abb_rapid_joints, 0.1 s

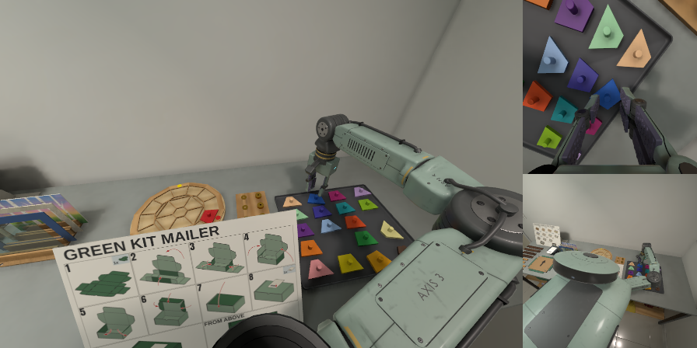R joints 60 105 -92 92 106 -87 71, 754 -130 872, 0 0 -100, 65 76 0, 34. Torso joints 614. Base. Camera 240 10 1353, 76 10 -64, 12 -99 0
MoveAbsJ [60.4,105.4,-92.5,91.6,105.7,-87.3,71.1], vmax, fine, tool0;
g_MoveTo 33.6;
Set_torso [613.6];
Set_base [0.0,0.0,0.0];

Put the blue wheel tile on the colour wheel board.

MoveAbsJ [60.6,104.6,-93.4,90.7,104.3,-86.6,72.2], vmax, fine, tool0;
Set_base [-0.1,0.1,0.0];
